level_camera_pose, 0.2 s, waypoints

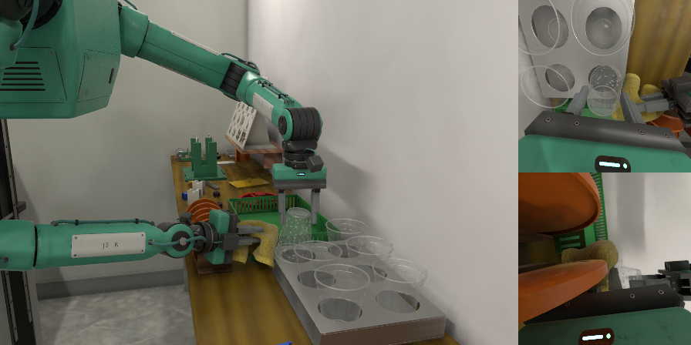R -4 366 901, 82 17 55, 14 -99 10, 12. L 87 313 868, 1 100 0, -100 1 -7, 59. Base. Camera 452, 0 23 97, 100 0 0
R499591475582517555514401510012 L522578467501600500400501493059 B500500500

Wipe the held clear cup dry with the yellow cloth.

R501591474582517555514401509007 L522579467500600500400500493056
